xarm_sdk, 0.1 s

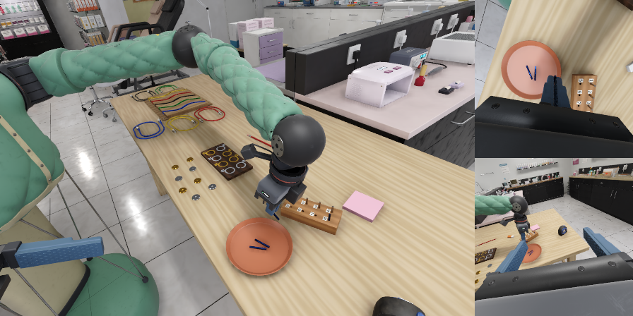R 691 -365 301, 89 40 -22, 43 -90 8, 110. L 853 -51 87, -22 16 -96, 60 80 0, 4. Camera 865 -446 511, -16 80 -57, 99 13 -10
right.set_servo_cartesian([691.3, -364.9, 300.5, 161.2, -76.3, 43.7])
right.set_gripper_position(850)
left.set_servo_cartesian([852.8, -51.2, 87.1, -179.8, -15.9, 143.4])
left.set_gripper_position(29)

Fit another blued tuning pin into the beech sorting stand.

right.set_servo_cartesian([691.4, -365.0, 300.7, 160.8, -76.3, 44.1])
left.set_servo_cartesian([867.5, -48.7, 86.8, -180.2, -23.5, 129.6])
left.set_gripper_position(0)
